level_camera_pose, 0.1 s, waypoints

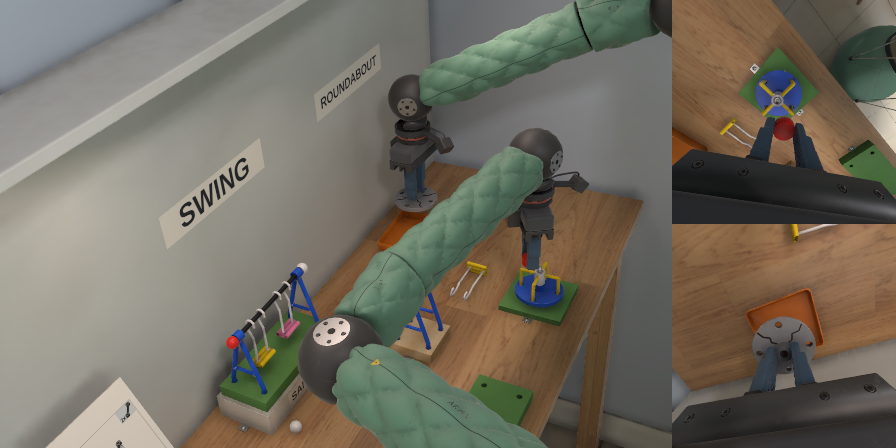R 78 859 1376, 0 100 0, -57 0 -82, 20. L 262 865 1129, 0 100 -1, 2 -1 -100, 27. Base. Camera 980, -6 56 83, 99 10 0
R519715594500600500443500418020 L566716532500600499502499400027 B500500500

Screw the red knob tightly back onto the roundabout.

R520715594500600500442500418013 L569717534500600500501500400017
